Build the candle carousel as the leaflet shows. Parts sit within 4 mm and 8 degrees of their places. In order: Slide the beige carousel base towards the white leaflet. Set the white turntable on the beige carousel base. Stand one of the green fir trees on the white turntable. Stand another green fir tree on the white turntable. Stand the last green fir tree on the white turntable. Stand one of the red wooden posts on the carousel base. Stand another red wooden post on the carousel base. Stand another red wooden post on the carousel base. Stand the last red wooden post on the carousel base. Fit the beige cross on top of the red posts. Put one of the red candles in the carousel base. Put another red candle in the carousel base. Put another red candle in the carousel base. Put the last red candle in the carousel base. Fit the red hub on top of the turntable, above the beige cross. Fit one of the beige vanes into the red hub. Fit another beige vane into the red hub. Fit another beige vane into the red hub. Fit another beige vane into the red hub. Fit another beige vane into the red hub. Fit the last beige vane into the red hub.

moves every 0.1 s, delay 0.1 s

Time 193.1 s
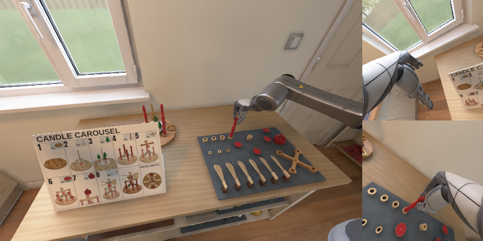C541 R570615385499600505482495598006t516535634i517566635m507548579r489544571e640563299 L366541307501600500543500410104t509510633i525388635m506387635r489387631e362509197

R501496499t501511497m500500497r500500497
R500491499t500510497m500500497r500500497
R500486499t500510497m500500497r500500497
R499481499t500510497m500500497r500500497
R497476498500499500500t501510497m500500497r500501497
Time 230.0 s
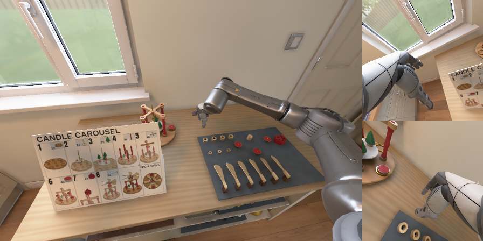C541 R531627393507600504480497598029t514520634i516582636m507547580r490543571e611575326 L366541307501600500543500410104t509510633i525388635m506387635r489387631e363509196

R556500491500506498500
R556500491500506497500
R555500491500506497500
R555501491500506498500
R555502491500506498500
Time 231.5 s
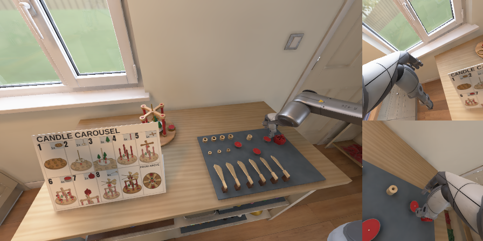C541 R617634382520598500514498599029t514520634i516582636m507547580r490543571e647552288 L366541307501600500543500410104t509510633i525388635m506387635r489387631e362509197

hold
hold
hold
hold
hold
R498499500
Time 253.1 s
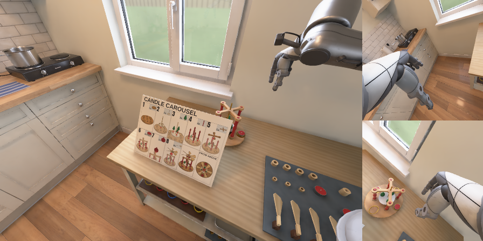C541 R587560375500600500526500596029t513519634i516582635m507547580r489544571e643530288 L366540307501600500543500410104t509510633i525388635m506387635r489387631e362510197

R503503495500496500500t500499500i500501500
R508507491500492500500
R515514484501486500500i500501500
R521522477501479500500
R524526471500474500500
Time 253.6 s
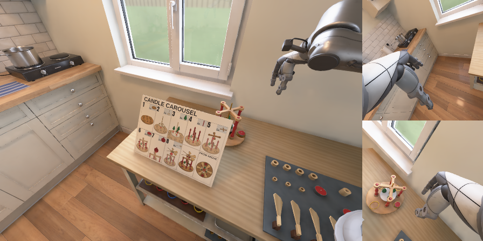C541 R591564371501600500514500599030t513519634i516583635m507547580r489544571e646526279 L366541307501600500543500410104t509510633i525388635m506387635r489387631e362510197

R526529468500471501500
R527530467500471501500
R527530467501471501500
R527530468501471501500
R528531468500471500500
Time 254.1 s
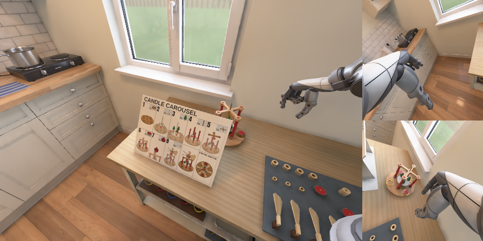C541 R605580355501600500462500593031t513518634i516583635m507547580r489544571e645509252 L366540307501600500543500410104t509510633i525388635m506387635r489387631e362510198

R527531467500471500500
R526531467500471501500
R525532467499471501500
R525532468499470500500
R525533468499470500500
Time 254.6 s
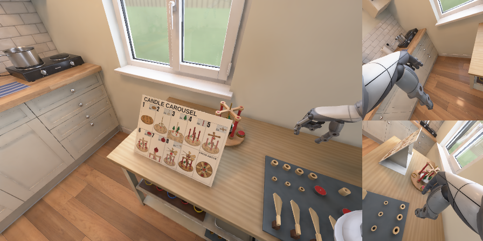C541 R619598338499600502420498560031t513518634i516583635m507547580r489544571e646512246 L366540307501600500543500410104t509510633i525388635m506387635r489387631e362510198

R525534468499470500500
R525534468498470500500
R525534468498470500500
R524536471498470500500
R521538474499471500500
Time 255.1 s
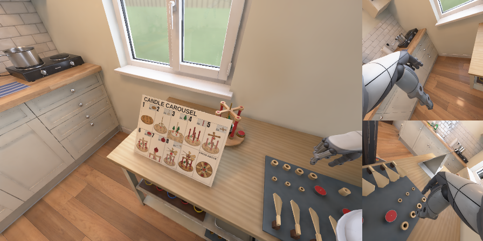C541 R633616322498600502400498509031t513518634i516583635m507547580r489544571e648518253 L366540307501600500543500410104t509510633i525388635m506387635r489387631e362510198

R517538480499475499500
R512534486499481499500
R507524491499488499500
R503514495499494499500
R501506497
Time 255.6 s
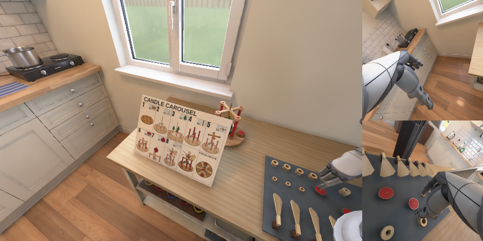C541 R642635313497600500405497469031t513518634i516583635m507547580r489544571e649525265 L366540307500600500543500410104t509510633i525388635m506387635r489387631e361510198

hold
hold
R499499500500499500500
hold
R499499499500500500500
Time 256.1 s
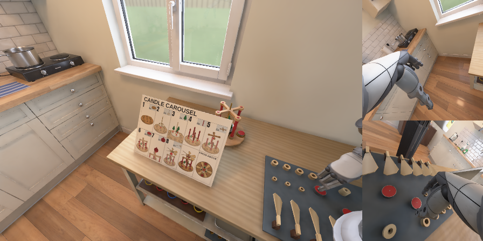C541 R642637312498600499406498467031t513518634i516583635m507547580r489544571e649526267 L366540307500600500543500410104t509510633i525388635m506387635r489387631e362510198

R499501499
R498504499
R498508499
R498512500
R498514500
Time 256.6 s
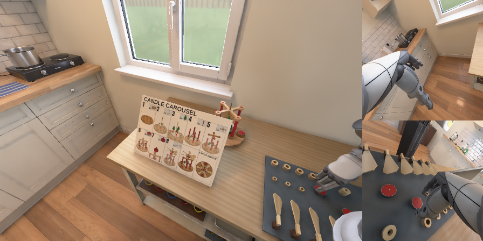C541 R642639312498600499406498467031t513518634i516583635m507547580r489544571e649527268 L366540307500600500543500410104t509510633i525388635m506387635r489387631e362510198

R499512499
R499508498
R500504499
hold
R500499499
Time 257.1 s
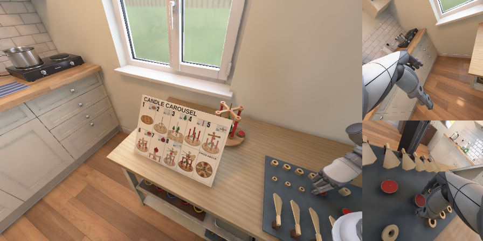C541 R641644312498600499406498467031t513518634i516583635m507547580r489544571e649530271 L366540307500600500543500410104t509510633i525388635m506387635r489387631e362510198

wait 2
Rt501504500i500497500
Rt501505500i500495500
Ri500495500
Rt501504500i500495500
Ri500495500
Rt501503500i500495500
Rt500499500i500499500
Rt500504499i500496499m500500499r500500499
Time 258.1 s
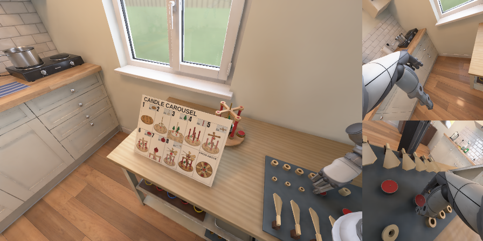C541 R641644312498600499406498467021t514524634i516575636m507547580r489544571e649530271 L366540307500600500543500410104t509510633i525388635m506387635r489387631e362510198

Rt501507498i501493498m500500496r500500497
Rt501508499
R499497499t501508499i501493499m500500497r500500497
R499493499t500508499m500500497r500500497
R499487501t500508499m500500497r500500497
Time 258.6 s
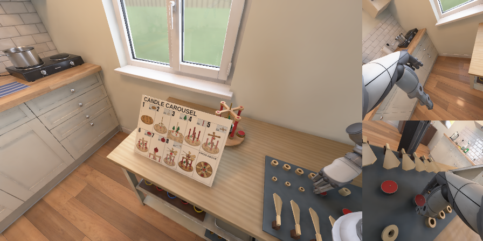C541 R641644312498600499406498467020t514525634i517575635m507547576r489544568e649530271 L366540307500600500543500410104t509510633i525388635m506387635r489387631e362510198

R497479504500501500500t500508499m500500497r500500497
R491474512500503500500t500508498i501492498m500500497r500501497
R485473523500506500500t500508498m500500497r500501497
R479474533500507501500
R475475538500508501500t501508499m500501497r500501498
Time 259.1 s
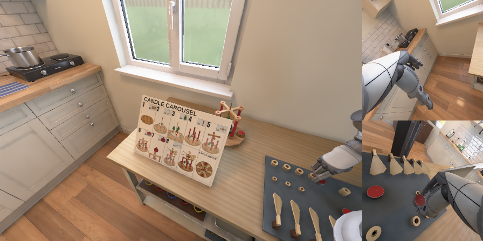C541 R636632320498600499404498473019t514525634i517574635m507547571r489545563e649526268 L366540307500600500543500410104t509510633i525388635m506387635r489387631e362510198

R473476541500510500500
R473476541500510500500
R474476541501509500500t501508498r500501499
R474477541501509500500
R473478542501510501500e494502522
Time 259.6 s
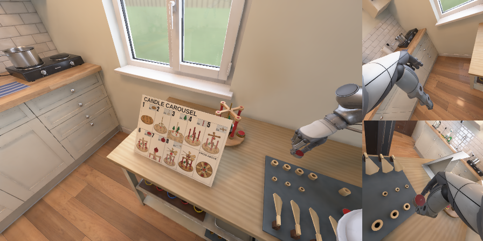C541 R622619343498600499401498490020t514525634i517574635m507548568r489546561e648527274 L366540307500600500543500410104t509510633i525388635m506387635r489387631e362510198

R472480543501510501500
R471481543501509500500
R471483543501508500500
R471485543501508500500
R471485544501508500500
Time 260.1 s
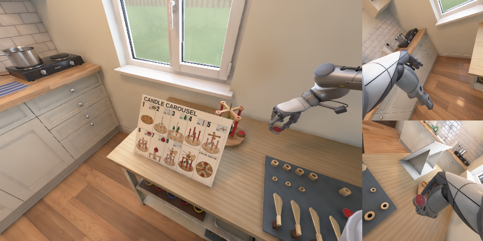C541 R606609367497600500400497507020t514525634i517574635m507548568r489546560e644529287 L366540307500600500543500410104t509510633i525388635m506387635r489387631e362510197

R471486544501508500500e483503534
R472486544501509500500e480500535
R472488545501509500500e477501536
R473489546501508500500
R474490546501508499500
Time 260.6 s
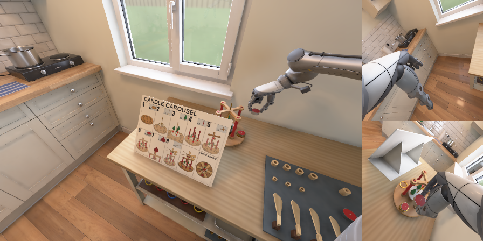C541 R590602392497600500403497523020t514525634i517574635m507548568r489546560e634530305 L366540307500600500543500410104t509510633i525388635m506387635r489387631e362510197

R474492546501508499500
R475496544501508500500e466507536
R478504540501507500500e465509533
R483515532501506500500
R490527520
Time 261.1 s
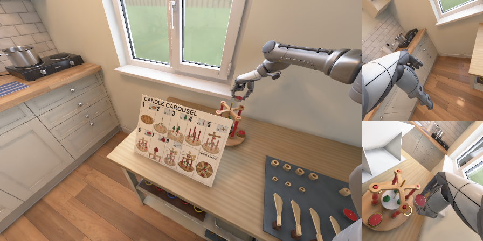C541 R576600415497600500407497536020t514525634i517574635m507548568r489546560e616533324 L366540307500600500543500410104t509510633i525388635m506387635r489387631e362510197

R496536510502502499500
R500542503
R502543499e494523507
R501543498e492523508
R501540499e492524508
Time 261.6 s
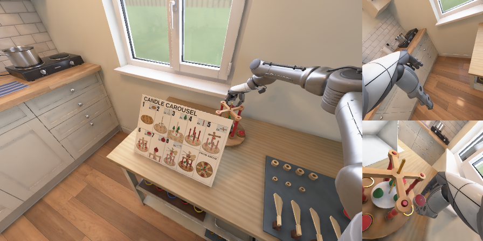C541 R574621420498600501408498539020t514525634i517574635m507548568r489546560e610544330 L366540307500600500543500410104t509510633i525388635m506387635r489387631e362510197

R500537499e491524506
R500529498
R500519498
R501509499
R500503499
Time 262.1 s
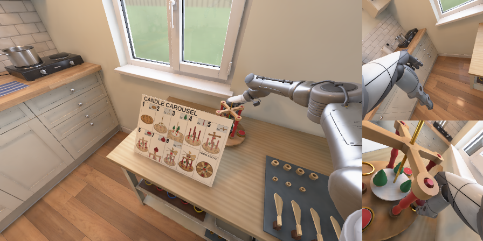C541 R574637420498600501408498539020t514525634i517574635m507548568r489546560e607555332 L366540307501600500543500410104t509510633i525388635m506387635r489387631e362510197

R500500498
hold
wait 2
R501500499
R501501499
R501503499
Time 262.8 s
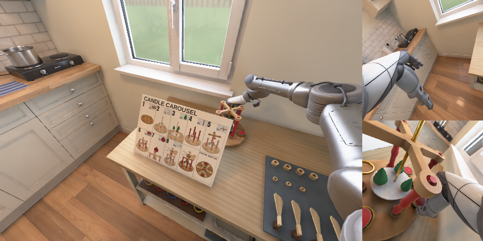C541 R574637420498600501408498539020t514525634i517574635m507548568r489546560e606556332 L366540307501600500543500410104t509510633i525388635m506387635r489387631e362510197

R501504500501500501500
R501505500
R501505499
R500503499
R500501499
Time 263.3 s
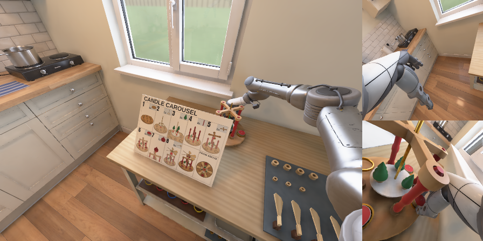C541 R575640420497600502408496539020t514525634i517574635m507548568r489546560e606558332 L366540307501600500543500410104t509510633i525388635m506387635r489387631e362510197

R500500498
hold
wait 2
R500499499t500504499i500496499
Rt500501500i500499500
Rt500499500i500501500
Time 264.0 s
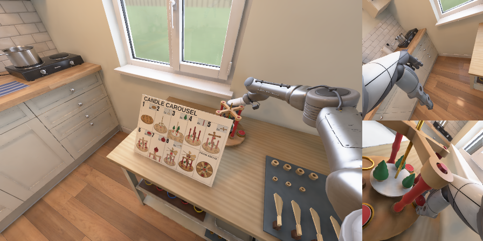C541 R575641420497600502408497539021t514525634i516575635m507548568r489546560e606559332 L366540307501600500543500410104t509510633i525388635m506387635r489387631e362510197

hold
Rt500499500i500501500
Rt500499500i500501500
Rt499496500i500504500
Ri500505500m500500501r500500501
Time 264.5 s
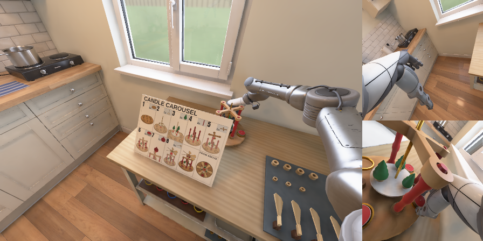C541 R575641420497600502408497539023t514523634i516576635m507548568r489546560e606559332 L366540307501600500543500410104t509510633i525388635m506387635r489387631e362510197

Rm500499506r500498505
Ri500502500m500498508r500497507
R500496499i500501500m500499508r500498507
R500492499m499500506r500499505
R500483498r500500503
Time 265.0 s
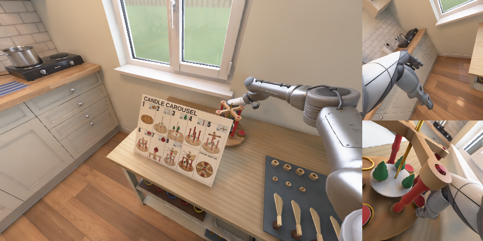C541 R574640420497600502408497539028t514520634i516582635m507547577r489543568e606558332 L366540307501600500543500410104t509510633i525388635m506387635r489387631e362510197

R501472498r500500502e503484500
R501463499m500500501e503477499
R500459499r500500501
R500458499
R500457499
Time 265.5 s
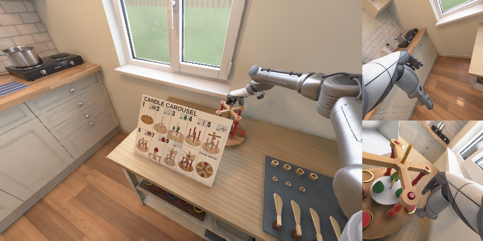C541 R575623420497600502408497539029t514520634i516582635m506547580r489543571e609548330 L366540307501600500543500410104t509510633i525388635m506387635r489387631e362510197

R500457499e500478498
R500457499e498478500
R500459497500501500500
R502465493501502499500
R504474484504505497500
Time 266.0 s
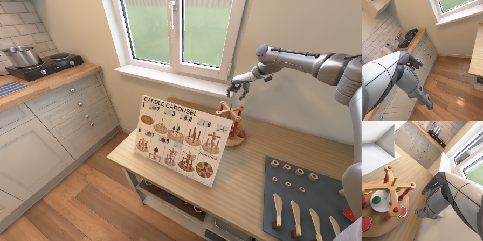C541 R575601419498600503408497540029t514520634i516582635m506547580r489543571e612536327 L366541307501600500543500410104t509510633i525388635m506387635r489387631e362510197

R507485472508508496500
R509494461510511495500e536469455
R509500454511513493500e532469452
R507502452510513493500e527476454
R503504455509511494500e523489461
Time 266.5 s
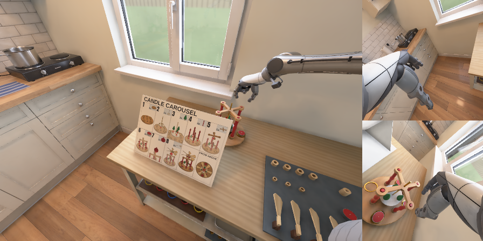C541 R580596403511598518417498556029t514520634i516582635m506547580r489543571e629521307 L366540307501600500543500410104t509510633i525388635m506387635r489387631e362510197

R502505460508510494500e522505467
R504506462507510494500e523517469
R509506460508511492500
R510505464507511492500
R507502475505508495500
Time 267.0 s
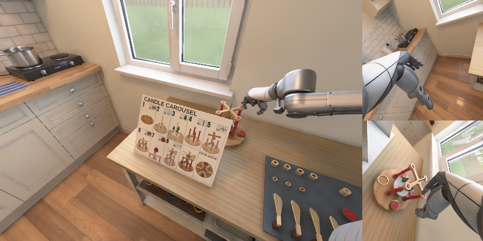C541 R583598383526592529429498570029t514520634i516582635m506547580r489543571e642523287 L366540307501600500543500410104t509510633i525388635m506387635r489387631e362510197

R504501487503504497500
hold
hold
hold
R501499499
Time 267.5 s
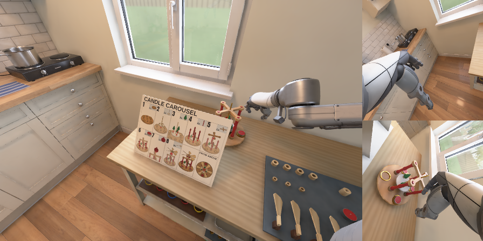C541 R585599376533589531434498575029t514520634i516582635m506547580r489543571e644525283 L366540307501600500543500410104t509510633i525388635m506387635r489387631e362510197

hold
hold
B500501495
B501503484
B502506472
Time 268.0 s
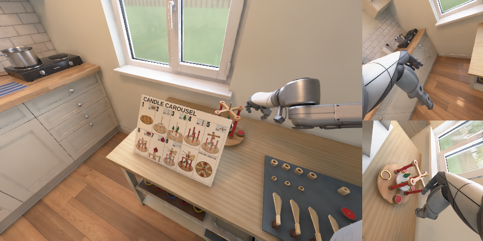C541 R586599376533589531434498575029t514520634i516582635m506547580r489543571e644525284 L366540307501600500543500410104t509510633i525388635m506387635r489387631e362510197

B502508461
B502509451
B503511442
B504513434
B504514428
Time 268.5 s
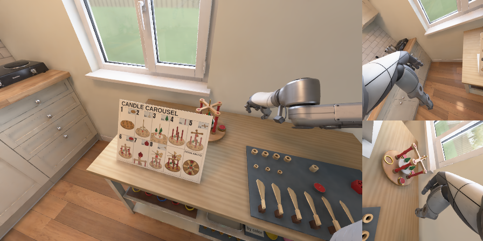C541 R586599377533589531434498575029t514520634i516582635m506547580r489543571e643525286 L366540307501600500543500410104t509510633i525388635m506387635r489387631e363510194

B505514425
B505514424
B505514424
B504514427
B504513431
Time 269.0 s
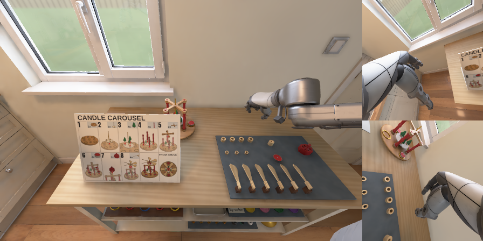C541 R586599376533589531434498575029t514520634i516582635m506547580r489543571e643525286 L366540307501600500543500410104t509510633i525388635m506387635r489387631e363510193

B503512438
B503510446
B503508455
B502506466
B501505477
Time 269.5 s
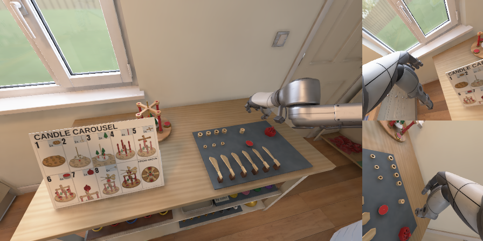C541 R586599376533589531434498575029t514520634i516582635m506547580r489543571e644525284 L366540307501600500543500410104t509510633i525388635m506387635r489387631e363510196

B500502490
hold
hold
hold
hold
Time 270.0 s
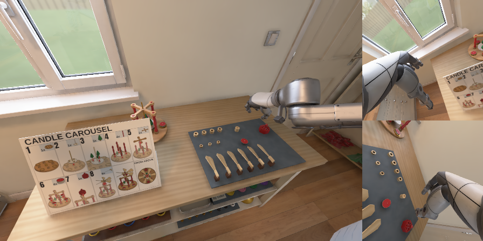C541 R586599376533589531434498575029t514520634i516582635m506547580r489543571e644525283 L366540307500600500543500410104t509510633i525388635m506387635r489387631e362510198

hold
hold
R500504498t500499500i500501500
R500512498
R500524499
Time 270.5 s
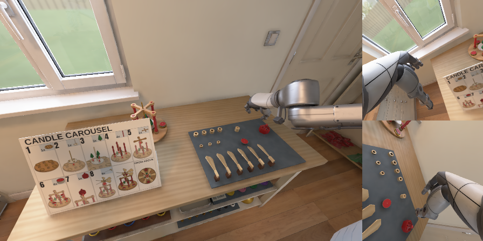C541 R586601376533589531434498575029t513519634i516582635m506547580r489543571e644525283 L366540307501600500543500410104t509510633i525388635m506387635r489387631e362510198

R500534499
R501541498
R501544497
R501545497
R500544498
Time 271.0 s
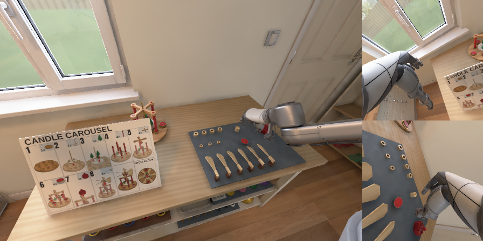C541 R586619376533589531434498575030t513519634i516583635m506547580r489543571e643532289 L366540307501600500543500410104t509510633i525388635m506387635r489387631e362510197

R500541498e495521517
R500537498
R500529498
R500522498
R500512499
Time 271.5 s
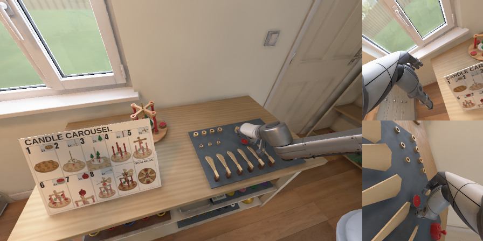C541 R586642375533589531434498575030t513519634i516583635m506547580r489543571e641544297 L366541307501600500543500410104t509510633i525388635m506387635r489387631e362510197

R500505500
R500502499
hold
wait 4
R501498500
hold
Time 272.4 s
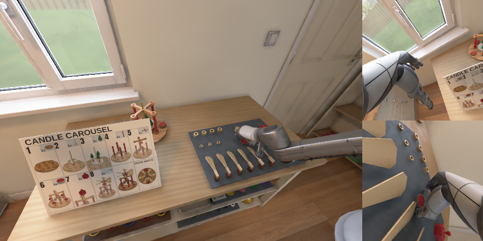C541 R586645375533589531434498575030t513519634i516583635m506547580r489543571e641547298 L366541307501600500543500410104t509510633i525388635m506387635r489387631e362510197

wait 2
Rt501503500i500497500
Rt501505500i500495500
hold
Rt501503500i500495500
Rt501503500i500495500
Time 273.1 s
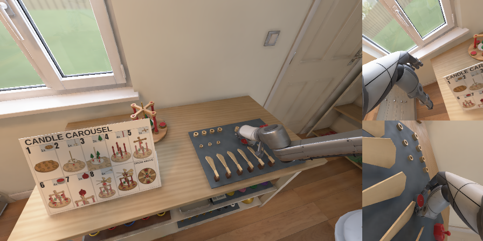C541 R586645376533589531434498575024t514523634i517579635m506547580r489543571e641547298 L366541307501600500543500410104t509510633i525388635m506387635r489387631e362510197

hold
Rt501503500i500495500
Rt500502500i500497499
Rt500506499i500493498m500500497r500500497
Rt501508498i501492498
R500497499t501509499m500500496r500500497
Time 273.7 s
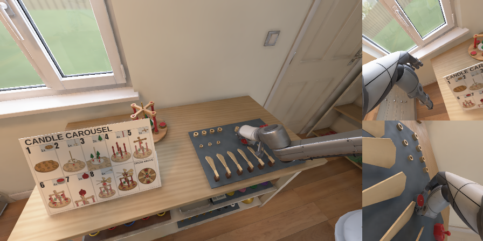C541 R586645375533589531434498575020t514524634i516575635m507547579r489543571e641547298 L366541307501600500543500410104t509510633i525388635m506387635r489387631e362510197

R500493499t500508499m500500497r500500497
R498486499t500508499m500500497r500500497
R493479499500498500500t500508499m500500497r500500497
R483476500500495500500t500508499m500500497r500501497
R471478500500492500500t500508498m500500497r500501497
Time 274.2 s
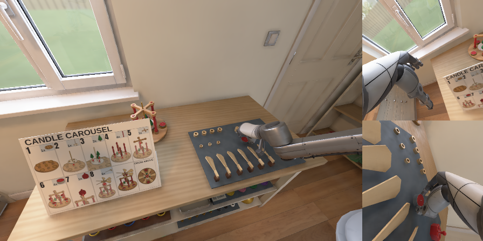C541 R584639375532589532433498575019t514525634i517574635m507547574r489543565e641543297 L366541307500600500543500410104t509510633i525388635m506387635r489387631e362510197

R459484500500489500500t500508498m500500497r500501497e489494517
R450491500500486500500e485499524
R445495500500485500500t500508499m500501498r500501498e482504528
R445497500500485500500t500508499m500501498e479505530
R444497499500485501500t500508499m500501498r500502499e475505531
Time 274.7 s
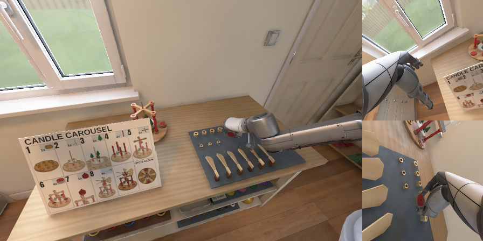C541 R561632376525589538419498558020t514525634i517575635m507547570r489545561e635541306 L366540307501600500543500410104t509510633i525388635m506387635r489387631e362510197

R445497499500485501500t500508498m500501499e474504530
R445497500501485500500e470503531
R445497501501486500500
R445498500500486501500
R445497500500485501500
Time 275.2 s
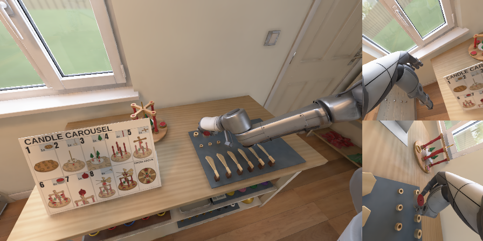C541 R530631376514589544406498534020t514526634i517575635m507549568r489547560e620543323 L366540307500600500543500410104t509510633i525388635m506387635r489387631e362510197

R445497500500486501500t500508499
R445497500500486500500t500508499e457496526
R445497500500485500500t500508499e454494524
R446497501500485501500t500508498e456496520
R445497501500486501500t500508498
